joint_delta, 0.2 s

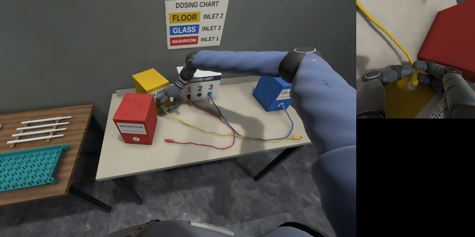R joints 87 23 -101 83 -55 33 40, 772 101 53, -33 56 -76, -33 69 65, 2, tips 0 -15 158, 15 3 160, -15 14 162. Torso joints 675. Base. Head 0 48. Camera 137 -3 688, 66 1 -75, 1 -100 0

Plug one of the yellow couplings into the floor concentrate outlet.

R499502500503500498501526t500484501i500520499m500516498 E500500
